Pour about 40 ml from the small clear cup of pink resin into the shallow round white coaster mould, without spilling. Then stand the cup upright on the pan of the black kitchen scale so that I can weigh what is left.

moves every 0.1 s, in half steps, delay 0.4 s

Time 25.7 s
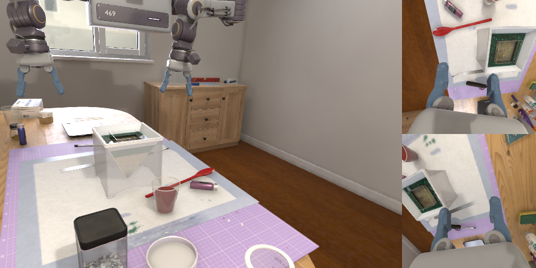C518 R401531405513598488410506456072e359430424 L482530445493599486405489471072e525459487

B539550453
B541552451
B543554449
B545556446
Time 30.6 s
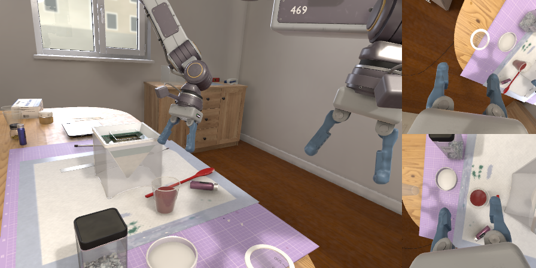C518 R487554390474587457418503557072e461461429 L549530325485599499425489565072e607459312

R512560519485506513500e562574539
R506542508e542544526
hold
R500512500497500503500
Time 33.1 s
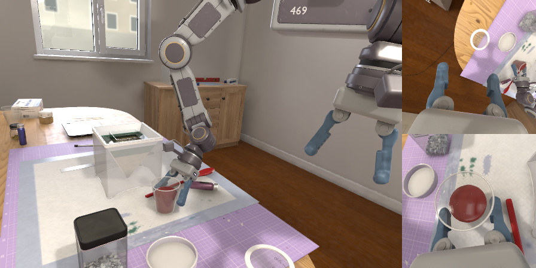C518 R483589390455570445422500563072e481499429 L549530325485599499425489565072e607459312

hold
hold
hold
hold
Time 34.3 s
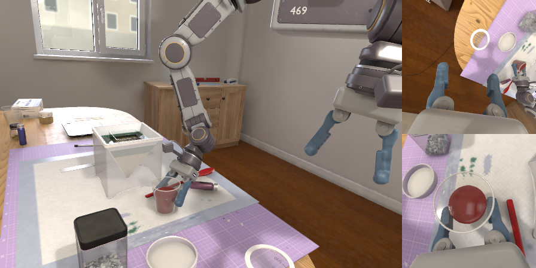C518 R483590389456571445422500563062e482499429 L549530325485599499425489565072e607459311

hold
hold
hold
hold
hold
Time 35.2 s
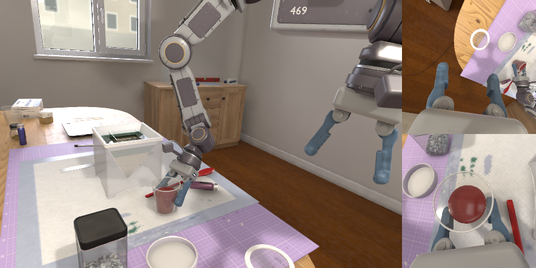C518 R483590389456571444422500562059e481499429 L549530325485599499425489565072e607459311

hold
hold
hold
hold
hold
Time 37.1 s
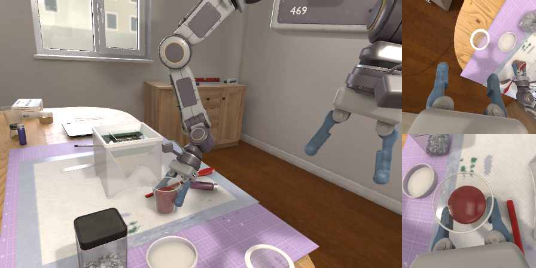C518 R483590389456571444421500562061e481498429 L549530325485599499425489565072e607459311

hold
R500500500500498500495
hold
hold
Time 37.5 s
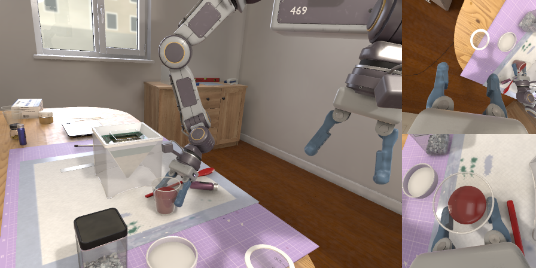C518 R483590389456571444421500561061e481498429 L549530325485599499425489565072e607459311

hold
R500500500500500500496
R500500500500500500490
hold
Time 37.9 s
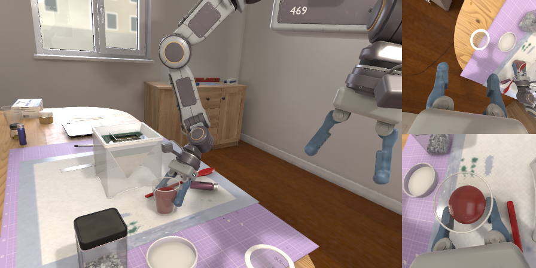C518 R483590389457570443420500560058e481498429 L549530325485599499425489565072e607459311

R500500500500500500510
hold
hold
hold
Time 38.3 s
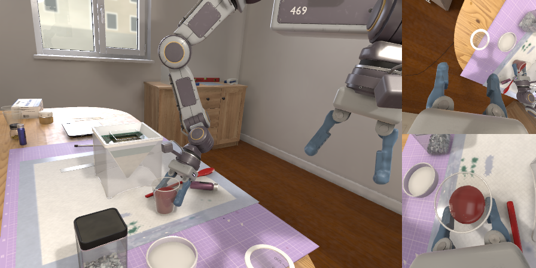C518 R483590389457570443420500560056e481498429 L549530325485599499425489565072e607459311

R500500500500500500491
hold
hold
hold
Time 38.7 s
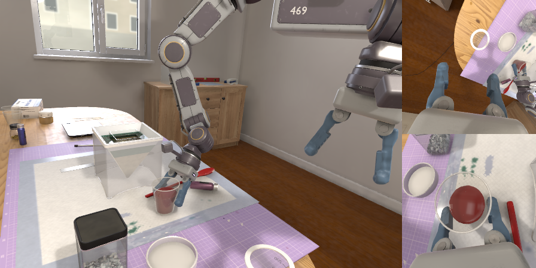C518 R483590389457570443420500560066e481498429 L549530325485599499425489565072e607459311

hold
hold
hold
hold
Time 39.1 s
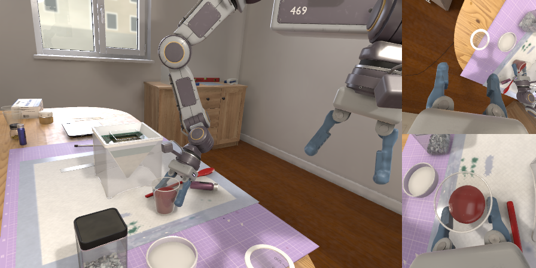C518 R483590389457570443420500560058e481498429 L549530325485599499425489565072e607459311

R500500500500498500500
hold
hold
hold
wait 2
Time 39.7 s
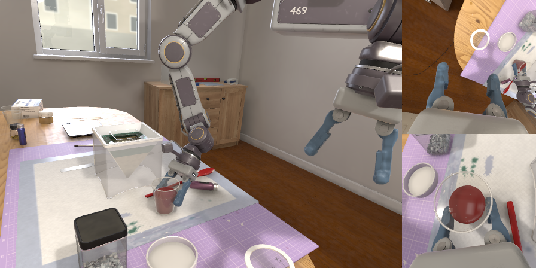C518 R483590389457570443420500560057e481498429 L549530325485599499425489565072e607459311

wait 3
R500504500
R500506500
R500506500
R500504500
hold
hold
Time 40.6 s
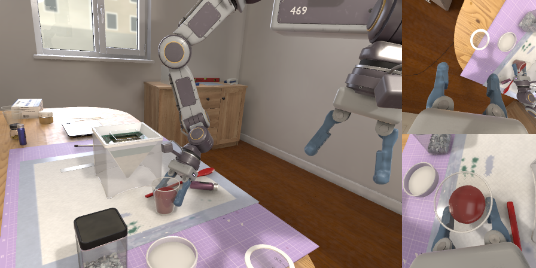C518 R483590389458570443420500560057e481498429 L549530325485599499425489565072e607459311

hold
hold
hold
hold
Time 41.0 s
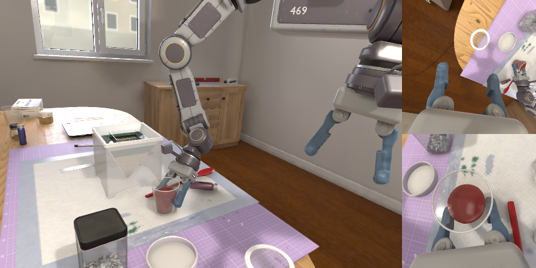C518 R483590389458570443420500560057e482499429 L549530325485599499425489565072e607459312

R500500500500498500497
hold
R500500500500496500500
hold
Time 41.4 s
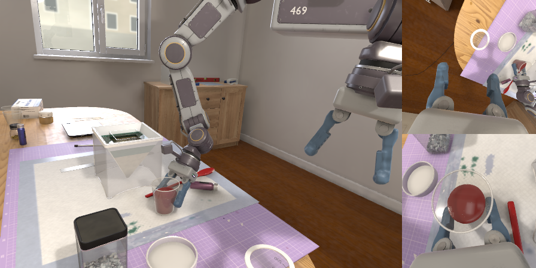C518 R483590389458570443420500560057e482499429 L549530325485599499425489565072e607459312

hold
hold
hold
hold
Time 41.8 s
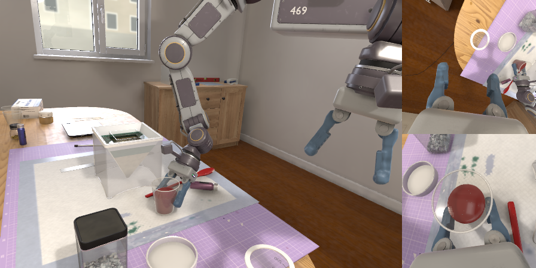C518 R483590389458570443419500559055e481499429 L549530325485599499425489565072e607459311

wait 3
R500500500501500499503
hold
hold
R500500500500500500500
hold
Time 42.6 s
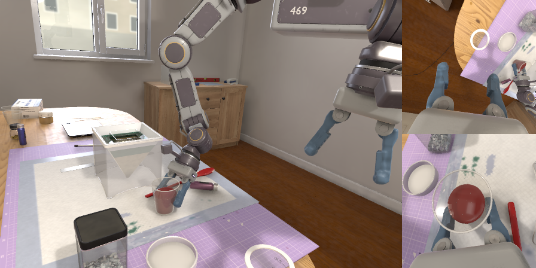C518 R483590389459570442419500558054e481499429 L549530325485599499425489565072e607459311

R500498500
R500496500
R500494500
hold
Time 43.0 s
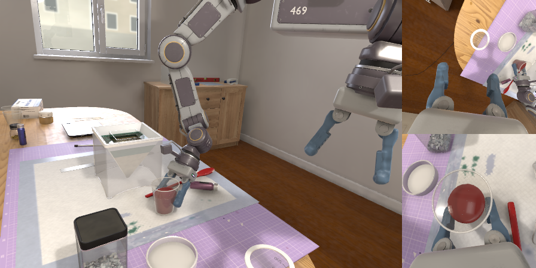C518 R483590389459571443419500558054e481498429 L549530325485599499425489565072e607459311

hold
hold
hold
hold
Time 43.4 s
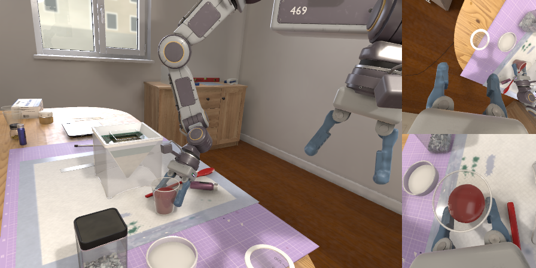C518 R483590389459571443419500558057e481498429 L549530325485599499425489565072e607459311

hold
hold
hold
hold
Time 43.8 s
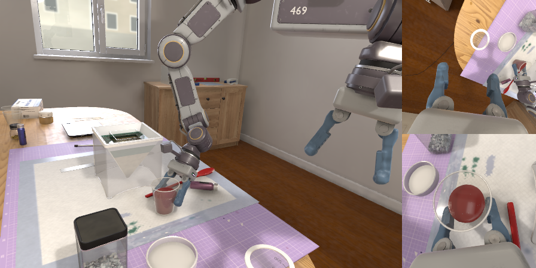C518 R483590389459571443419500558057e481498429 L549530325485599499425489565072e607459311

hold
hold
R500502500
hold
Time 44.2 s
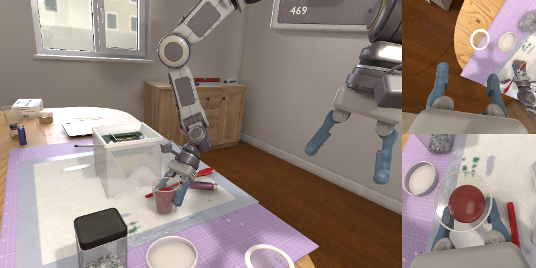C518 R483590389459571443419500558057e481498429 L549530325485599499425489565072e607459311

hold
hold
hold
R500500500500500500496
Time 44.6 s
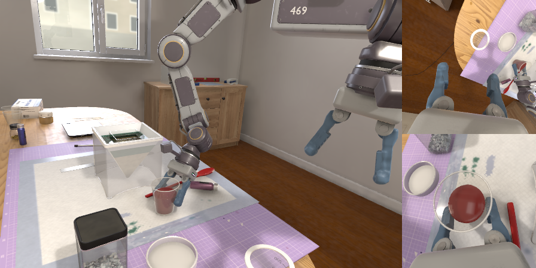C518 R483590389459571443419500558057e481498429 L549530325485599499425489565072e607459311

R500500500500498500500
hold
hold
hold
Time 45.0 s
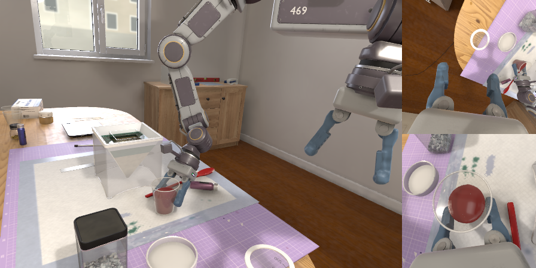C518 R483590389459571443419500558057e481498429 L549530325485599499425489565072e607459312

hold
hold
hold
hold
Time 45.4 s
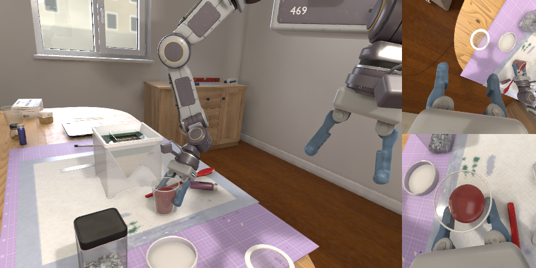C518 R483590389459571442418500557054e481498429 L549530325485599499425489565072e607459311

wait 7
R500496497
R500490497
R500478494
R500468489
R498460476
R494458459
R492464438503500506500
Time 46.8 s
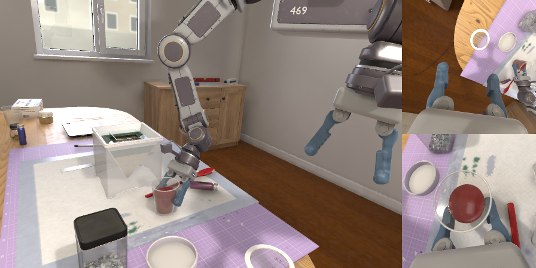C518 R483590389460571442418500557054e480498429 L549530325485599499425489565072e607459312

R492472421507500510500
R493484411512500514500
R493492405515500516500
R490496411515500519500
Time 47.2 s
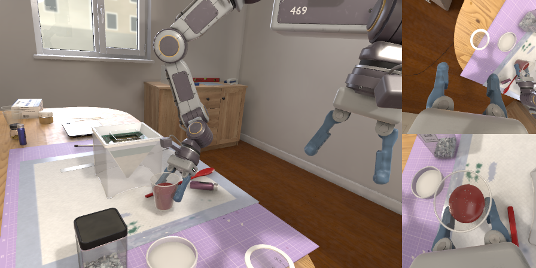C518 R483584386459571442418500557054e477494428 L549530325485599499425489565072e607459311

R492498418513500518500
R493500431512500514500
R495502444509500511500
R496502458
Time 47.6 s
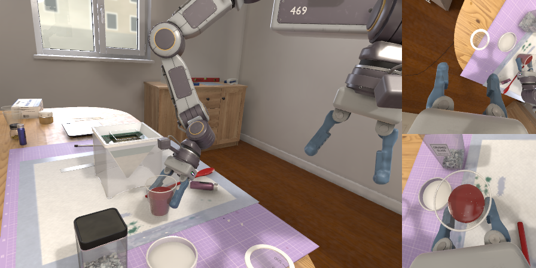C518 R481581374455571446418492557054e476493423 L549530325485599498425489565072e607459312

R498500470504500504500
hold
hold
hold
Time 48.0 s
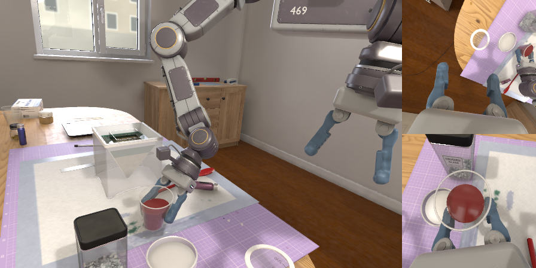C518 R480582363449571450419482556054e478494416 L549530325485599498425489565072e607459312

hold
hold
R500500500501500501500
R500500500503500506500
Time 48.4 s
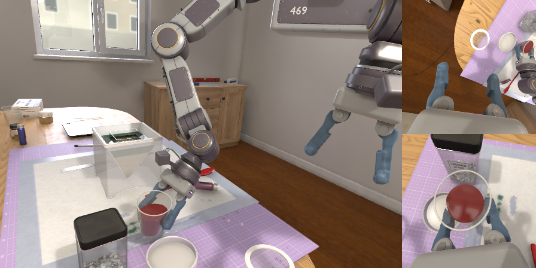C518 R480582359448571452420479556054e479494414 L549530325485599498425489565072e607459311

R501498499506498511500
R503498497510498518500
R510498490514498526500
R516498485517496535500
R525500479518496539500
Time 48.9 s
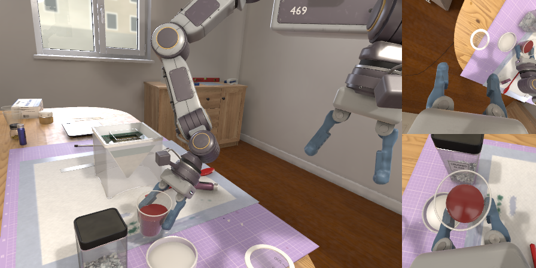C518 R480582359447570452420478556054e479495414 L549530325485599499425489565072e607459311

R526498478520494543500
R519498482523496543500
R512498490527498542500
R504498496527498539500
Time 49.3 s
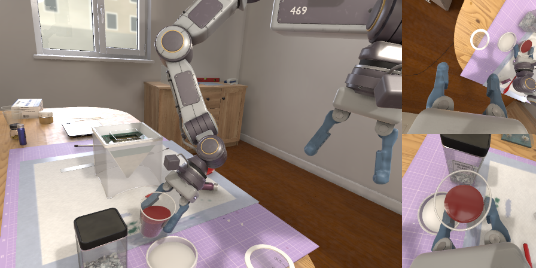C518 R481582358439566456423463552054e482496410 L549530325485599499425489565072e607459312

R499500501527500536500
R497500503525500532500
R499502504525500529500
R499502501524500528500
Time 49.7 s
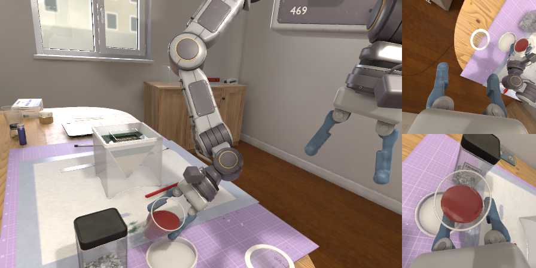C518 R484582355426556462432441545054e490500403 L549530325485599499425489565072e607459311

R500502500521500525500
R501502501515500519500
R500500500510500512500
R500500500
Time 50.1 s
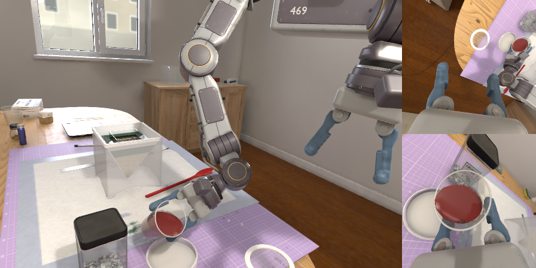C518 R483582355418547469444425536054e497503401 L549530325485599499425489565072e607459312

hold
R500500500501500501500
hold
hold
